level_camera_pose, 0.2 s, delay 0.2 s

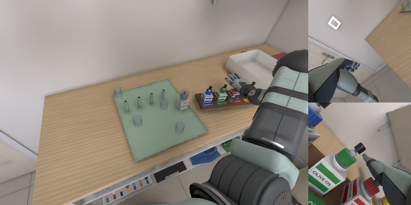R 421 538 579, 3 89 46, 0 -46 89, 24, tips 46 87 62, 23 120 82, 4 127 89, -15 122 81. L -492 398 87, 0 100 0, 54 0 -84, 81, tips 13 10 103, 18 -89 104, 3 -89 105, -11 -90 102. Base. Head -33 48. Camera 600, 0 75 67, 100 0 0
R605635395503589546500454589024t500500500i500500500m500500500r500500500 L377599272500600500554500416081t500500500i500500500m500500500r500500500 B500500500 E500500

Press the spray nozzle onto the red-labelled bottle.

R607626392501592539501461592024t501500499m500502496r500501500 L378599273500600500554500416081
